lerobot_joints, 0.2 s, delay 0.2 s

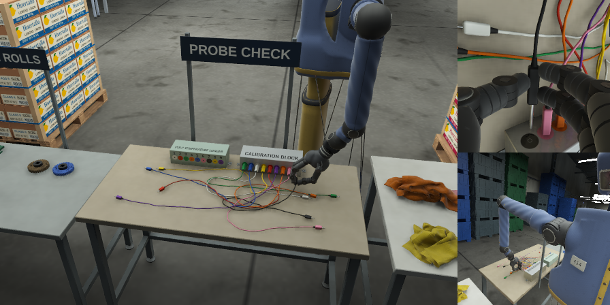R joints -17 107 -71 116 -35 -12 -87, -73 -770 59, -54 -11 -83, -82 -13 55, 7, tips 0 -15 175, 15 14 177, -15 14 177. Torso joints 908. Base. Camera 158 -2228 1123, -30 79 -54, 93 36 0
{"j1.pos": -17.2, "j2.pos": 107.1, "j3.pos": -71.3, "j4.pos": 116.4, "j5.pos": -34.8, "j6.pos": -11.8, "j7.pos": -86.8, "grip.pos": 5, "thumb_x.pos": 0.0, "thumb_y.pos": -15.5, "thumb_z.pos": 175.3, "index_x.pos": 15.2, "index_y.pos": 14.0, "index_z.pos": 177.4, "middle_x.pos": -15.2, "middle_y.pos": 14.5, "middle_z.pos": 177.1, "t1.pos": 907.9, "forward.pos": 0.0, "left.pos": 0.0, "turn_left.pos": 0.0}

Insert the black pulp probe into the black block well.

{"j1.pos": -17.2, "j2.pos": 107.1, "j3.pos": -71.3, "j4.pos": 116.2, "j5.pos": -34.8, "j6.pos": -11.6, "j7.pos": -87.0, "grip.pos": 0, "thumb_x.pos": 0.0, "thumb_y.pos": 12.7, "thumb_z.pos": 160.3, "index_x.pos": 15.2, "index_y.pos": -10.9, "index_z.pos": 165.4, "middle_x.pos": -15.2, "middle_y.pos": -10.4, "middle_z.pos": 165.2, "t1.pos": 907.9, "forward.pos": 0.0, "left.pos": 0.0, "turn_left.pos": 0.0}
